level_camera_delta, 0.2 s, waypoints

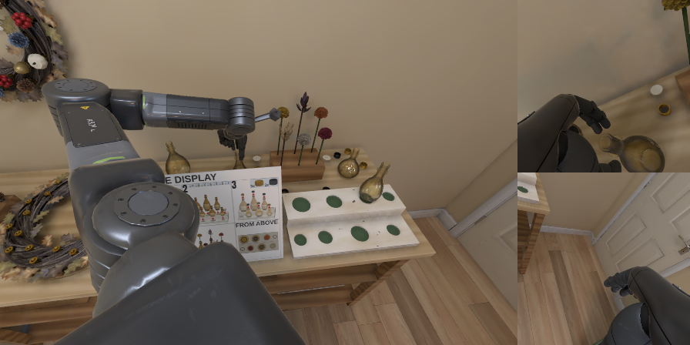R 514 396 -241, 0 100 0, 66 0 75, 96, tips 15 -12 123, 21 106 124, 4 106 125, -13 107 122, -28 104 102. L -68 466 553, 0 100 0, 37 0 -93, 44, tips 15 -18 124, 23 -76 125, 6 -77 125, -10 -40 66, -22 -39 59. Base. Head 53 46. Camera 1481, 0 72 70, 100 0 0

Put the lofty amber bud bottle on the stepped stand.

R500500500500500500500t500500500i500500500r500500500l500500500 L500523499500500500493t501492499i500504499m500504499r500500499l500500499 B500500500
